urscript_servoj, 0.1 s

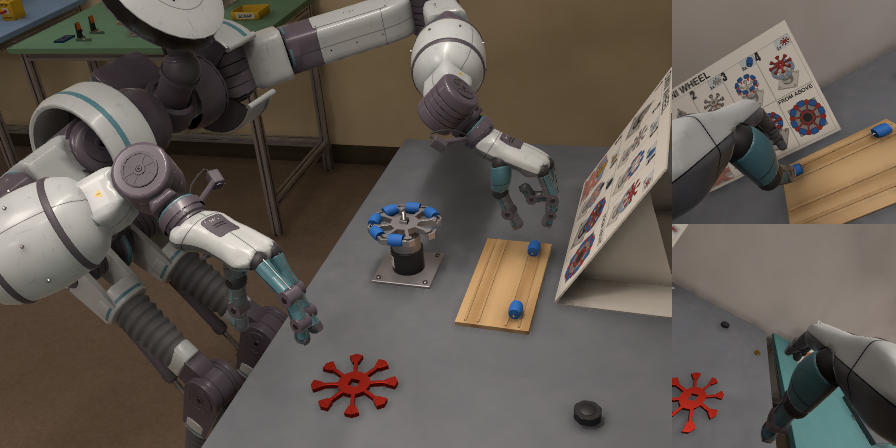R joints 65 85 -11 135 52 -77 55, 641 -417 201, 31 -12 -94, 94 -14 32, 119, tips 21 -14 152, 30 130 154, 6 130 155. L joints 137 46 -103 115 48 -71 91, 808 126 82, 19 -7 -98, -97 -18 -17, 17, tips 21 -32 153, 23 -84 155, 9 -54 93. Torso joints 286. Camera 1196 -1034 815, -49 71 -50, 85 51 -13
servoj([1.1339, 1.4774, -0.1887, 2.3586, 0.9028, -1.3381, 0.9564]) # right
rq_move(0) # right
set_thumb([0.021, -0.014, 0.152]) # right
set_index([0.030, 0.130, 0.154]) # right
set_middle([0.006, 0.130, 0.155]) # right
servoj([2.3920, 0.8030, -1.7990, 2.0016, 0.8339, -1.2470, 1.5906]) # left
rq_move(219) # left
set_thumb([0.021, -0.032, 0.153]) # left
set_index([0.023, -0.084, 0.155]) # left
set_middle([0.009, -0.054, 0.093]) # left
set_torso([0.286])

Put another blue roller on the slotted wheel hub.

servoj([1.1379, 1.4796, -0.1850, 2.3583, 0.9093, -1.3393, 0.9548]) # right
servoj([2.3751, 0.7945, -1.8073, 1.9909, 0.8212, -1.2609, 1.6246]) # left
set_torso([0.284])
